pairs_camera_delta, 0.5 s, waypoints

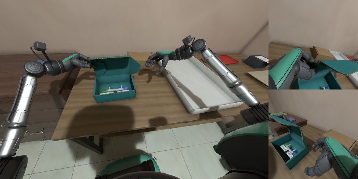R 100 -118 500, -58 71 40, -56 -70 44, 70, tips 15 4 124, 21 89 125, 4 89 125, -12 90 121, -28 91 109. L -211 -132 476, 88 18 45, 13 81 -57, 1, tips 14 -36 124, 21 -51 126, 4 -54 124, -13 -54 121, -28 -74 109. Base. Head -14 40. Camera 1271, 4 -66 -75

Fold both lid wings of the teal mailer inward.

R: position x=-5 y=-37 z=+19 rotation rx=-8.9 ry=+3.3 rz=+16.5 grip=+1 thumb thumb_x=+0 thumb_y=+0 thumb_z=+0 index index_x=+0 index_y=+0 index_z=+0 middle middle_x=+0 middle_y=+0 middle_z=+0 ring ring_x=+0 ring_y=+0 ring_z=+0 little little_x=+0 little_y=+0 little_z=+0 | L: position x=+1 y=+0 z=-1 rotation rx=-0.3 ry=+0.2 rz=+0.0 grip=-1 thumb thumb_x=+0 thumb_y=-13 thumb_z=-4 index index_x=-1 index_y=+10 index_z=-4 middle middle_x=+0 middle_y=+2 middle_z=+0 ring ring_x=+0 ring_y=+1 ring_z=-1 little little_x=+1 little_y=+2 little_z=+0 | base forward=+0 left=+0 turn_left=+0.0 | head pan=-0.2 tilt=-0.1
